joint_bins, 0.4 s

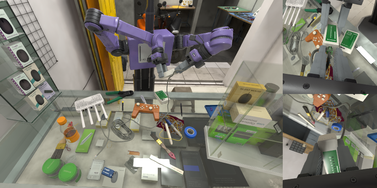R joints 144 24 69 129 -76 -83 92, 439 -14 1200, 76 5 -65, -43 79 -44, 31. L joints 117 33 81 79 2 -104 101, 489 47 1257, -29 -58 -76, -42 79 -44, 18. Torso joints 814. Base. Camera 1011 -256 1608, -73 15 -67, 20 98 -1

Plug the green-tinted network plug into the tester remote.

128 128 128 128 128 128 128 1 129 127 127 128 128 127 128 1 128 128 128 128
